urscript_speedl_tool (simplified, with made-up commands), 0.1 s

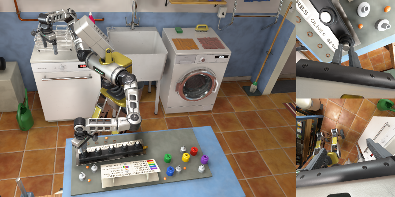R -574 898 1489, 0 100 0, -75 0 66, 110. L -279 1210 925, 0 100 0, -50 0 -87, 18. Base. Camera 1316, 5 65 76, 100 -8 0

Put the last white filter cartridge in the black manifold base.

right: speedl(in_tool([0.000, 0.000, 0.000, 0.00, 0.00, 0.00]), a=5)
right: rq_move(0)
left: speedl(in_tool([0.002, 0.000, 0.013, 0.00, 0.00, 0.00]), a=5)
left: rq_move(227)
set_base([0.000, 0.000, 0.00])
